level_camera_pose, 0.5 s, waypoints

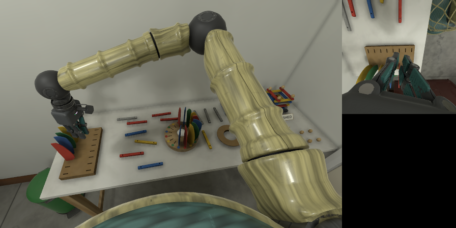R -369 511 380, -7 100 -2, -15 -3 -99, 12. Base. Camera 728, 0 73 69, 100 0 0
R408628345493600498485497401012 B500500500

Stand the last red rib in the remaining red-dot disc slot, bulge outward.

R382632342493600495515496401012
